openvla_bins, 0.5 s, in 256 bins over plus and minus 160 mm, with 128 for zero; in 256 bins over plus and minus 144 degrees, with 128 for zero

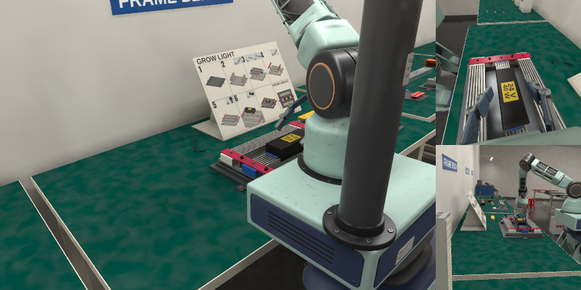R 212 -38 983, -62 78 1, -62 -50 60, 82. Base. Camera 1302, -5 -90 -43

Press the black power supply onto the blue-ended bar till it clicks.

157 62 115 128 128 128 151 128 128 128
